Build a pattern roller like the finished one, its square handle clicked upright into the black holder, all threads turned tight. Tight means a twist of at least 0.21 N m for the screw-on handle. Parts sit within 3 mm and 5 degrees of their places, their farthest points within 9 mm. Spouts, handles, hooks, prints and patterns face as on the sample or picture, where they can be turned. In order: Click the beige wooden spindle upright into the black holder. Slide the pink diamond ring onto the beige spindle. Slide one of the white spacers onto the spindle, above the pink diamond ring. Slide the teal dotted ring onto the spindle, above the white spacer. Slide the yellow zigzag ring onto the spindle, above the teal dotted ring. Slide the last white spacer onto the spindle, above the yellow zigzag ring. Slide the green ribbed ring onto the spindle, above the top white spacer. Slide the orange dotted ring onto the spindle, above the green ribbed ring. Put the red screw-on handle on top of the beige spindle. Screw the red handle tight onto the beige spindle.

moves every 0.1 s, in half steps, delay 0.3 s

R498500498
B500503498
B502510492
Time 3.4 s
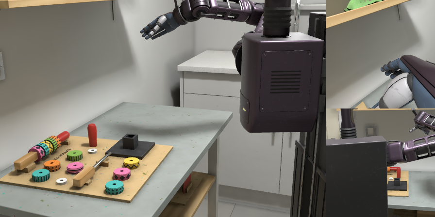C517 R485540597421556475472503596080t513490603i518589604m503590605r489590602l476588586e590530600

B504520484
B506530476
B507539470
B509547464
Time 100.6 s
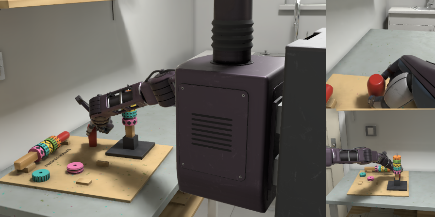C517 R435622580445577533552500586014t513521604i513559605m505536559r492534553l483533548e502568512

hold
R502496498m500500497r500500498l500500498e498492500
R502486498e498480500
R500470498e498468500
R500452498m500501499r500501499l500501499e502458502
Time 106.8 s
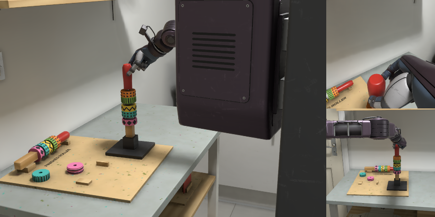C517 R470568569437576485476499597014t513521604i513559605m505537553r491536547l482535542e562520523

R499502494502540500500t500504499i500496499
Rt500499500i500501500
Rt500497500i500503500
R500500498t500496500i500504500
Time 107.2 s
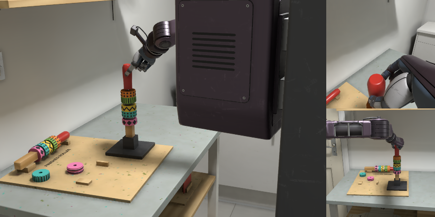C517 R470568568436576503505500600014t513521604i513559605m505537553r491536547l482535542e559521523

hold
Rt500498500
Rt500498500m500499504r500500501l500499503
Rm500499506r500498505l501498503
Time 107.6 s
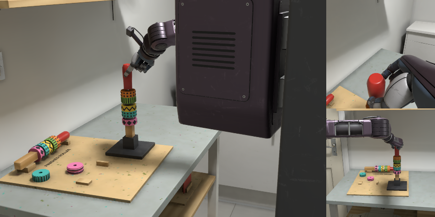C517 R470568568437576511517500598019t513518604i513562605m505537553r491536547l482535542e558520524

Rt500498501m500499506r500499504l500499505
Rm500500505r500499505l500499503
Rr500499504
Rm500501502r500499504l501500501
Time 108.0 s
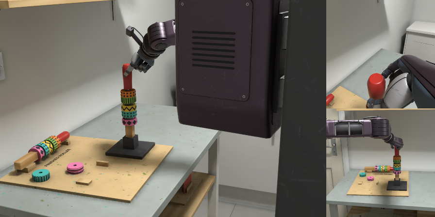C517 R470568568437576511517500598022t513515604i513564605m505536558r492535550l482533545e558520524

Rr500500502l501500501
R500496498m500500501r500500501l501500501
R500484498l500500502e502486500
R500466498e502468500
R500452496e500450500
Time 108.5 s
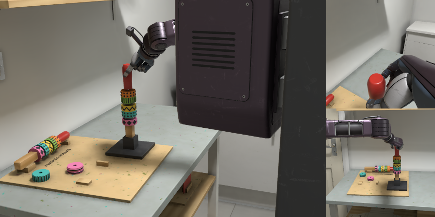C517 R470568568437576511517500598024t513514605i513564605m505537562r492534555l482533548e558520524

R500442496e500446500
R498438496e502446500
R500440498e502450500
R500448498e502452500
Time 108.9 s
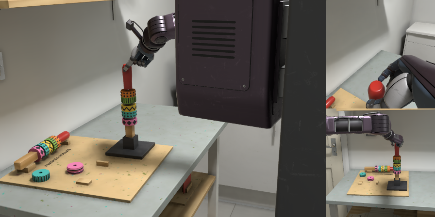C517 R470562568437576512517499598024t513514605i513564605m505536562r492534555l482533550e558515524

R500452498e500452500
R500454498e500452500
R498460498e498454500
R498476496e498468500
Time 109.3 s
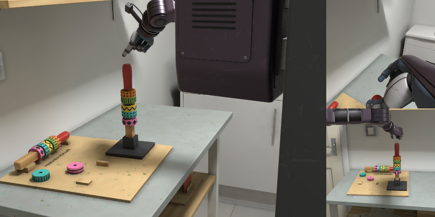C517 R470550568437576511517500599024t513514605i513564605m505536562r492534555l482533550e558504524

hold
hold
R500498498
hold
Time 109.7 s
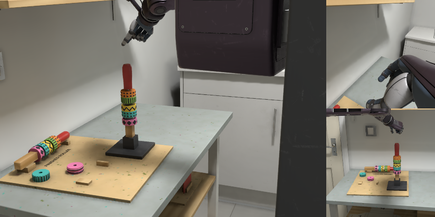C517 R470543568437576512517499599024t513514605i513564605m505536562r492534555l482533550e558495524

hold
Ri500501500
Rt500497500i500504500m500500503
Rt500490501i502512501m499504519
Rt500482500i504519500m498521536
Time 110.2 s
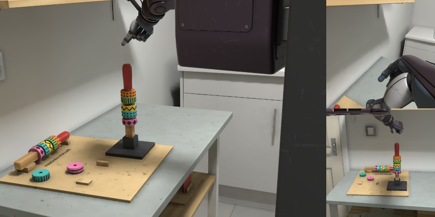C517 R470543568437576511517500599024t513514605i513564605m505536562r492534555l482533550e558495524

Rt500480498i505519499m499541536
Rt500485498i505513498m500543522
Rm502531506
Rm501517500
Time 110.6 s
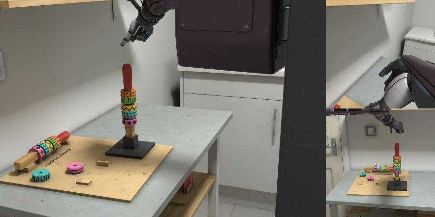C517 R470543568437576511517500599042t512504606i515577606m504541584r492534555l482533550e558495524

Rm501508500
hold
R500502498498500498500t500509501i500495501m500493500
R498520500491492485500t500516501i500488501m500488500
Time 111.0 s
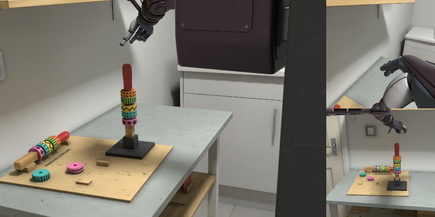C517 R470543568437576511517500598080t512490603i520590604m505587605r492534555l482533550e558495524

R496542502482484470500t500515501i500487501m500489500
R494554503477480462500t500512500i500489500m500488500
R492556501477480460500t500506500i500491500m500490500
R492556501480480458500t500504500i500496500m500495500
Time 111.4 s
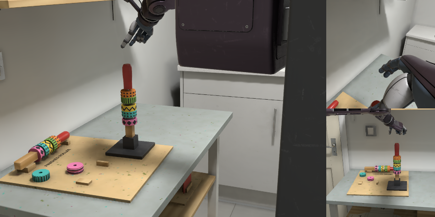C517 R470546568441581506514502599066t513501604i520580606m505580605r492534555l482533550e557495524

R492556501480478458500i500501500m501500500
R492556499482478456500t500506500i500499500m500499500
R492554499484474456500t500501500i500496500m500497500
R492534497495442461500t500503500i500498500e436510493
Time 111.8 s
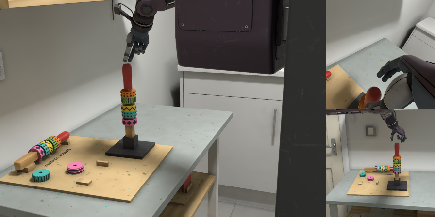C517 R469558569466593486503516599048t513509605i520571606m505570605r492534555l482533550e546494525

R492512495503408466500t500499500i500498500
R495498494513386471500t500499500
R497498490518382473500
R497498490522382478500
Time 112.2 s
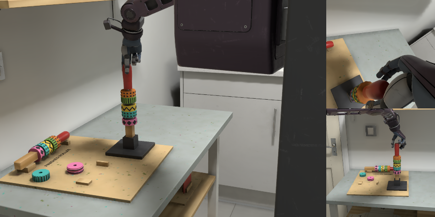C517 R468567569500596474479526594043t513513605i520569606m505568605r492534555l482533550e530497524

R497498490526382480500e514502503
R501500488527382486500e528498504
R503498486529380492500
R509500489526382498500
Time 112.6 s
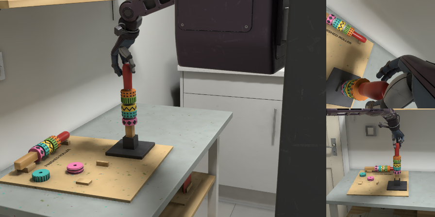C517 R468567568530595499420525555044t513511605i520568606m505568605r492534555l482533550e529498524

R511500491524382502500
R511500493521384508500
R508500497519386510500e520544498
R510500499515386511500
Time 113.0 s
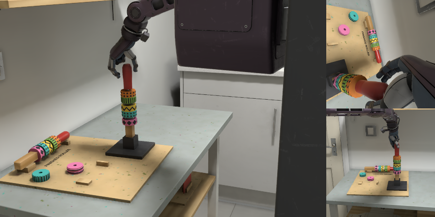C517 R469567568518591539405525484044t513511605i520568606m505568605r492534555l482533550e536499525

R510500501511386511500
R506498499507416511500
R500498496503458506500
hold
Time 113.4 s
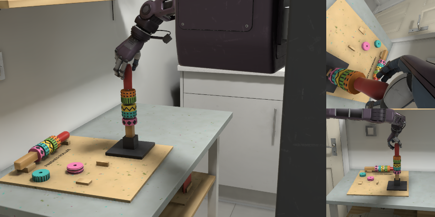C517 R470567568476585547441526423044t513511605i520568606m505568605r492534555l482533550e540506524

hold
hold
hold
R500500498t500502500i500498500m500497500
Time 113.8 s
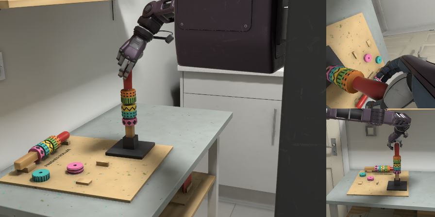C517 R469567568460583539464525410044t513511605i520568606m505568605r492534555l482533550e535509523

Rt500504500m500498500
R500500496502500500500t501509499i500496499m500496499r500500499l500500499
Rt500509500i500490500m500490500r500500501l501500500
Rt500503500i500498500m500497500r500500501
Rt500507499i500497500m500497499r500500499l500500499
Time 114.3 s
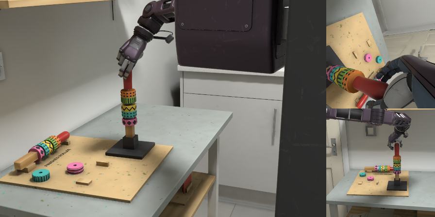C517 R469567568461583540464525410042t513512605i520567606m505566605r492534555l482533550e534509523

Rt501511497i500497499m500498498r500500497l500500498
R498498496500508498500t501511497
R497498494497544494500t501514497i499492499m500494499r500500498l501500498
R493498493495584490500t501515497m500493499r500500498l501501498
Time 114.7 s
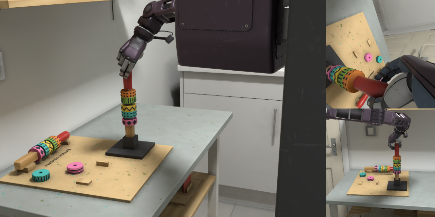C517 R469567568461583540464526411030t513518604i520562605m505560605r492534555l482533550e535509524

R491496493491608489500i499492498r500500498
R490496495487612491500t502514497m500495499r500500498l500500498e506470504
R490498499482612494500t502516495m500494498r500500498l500500498e486472503
R490498501480616496500i499493499r500500498
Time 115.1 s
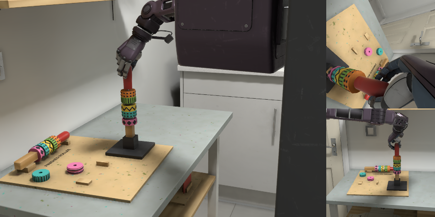C517 R469568568477585547441527423026t512520604i520560605m505558604r492534552l483533547e539508524

R492496501476618498500r500501498l500501498
R494496503474620502500
R497496506473620508500
R499498506475618512500e466492495
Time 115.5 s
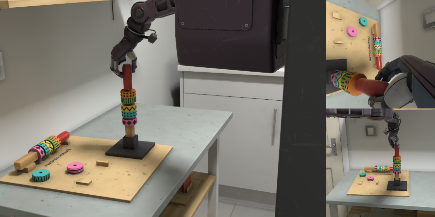C517 R469568568517590539405525483026t512520604i520559605m505557604r492533550l482533545e538503525

R502498504476620518500r500501499l500501499
R504498502478620522500
R506498501481620529500
R508498499487618531500
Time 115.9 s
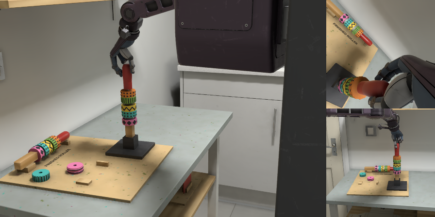C517 R469568569530595501420525554026t512520604i520559605m505558604r492534548l482534543e530502524

R508498497493620532500t504516496r499501499
R508500495499618532500e514498503
R507500491505618531500e504500502
R505500488510620527500e488502499
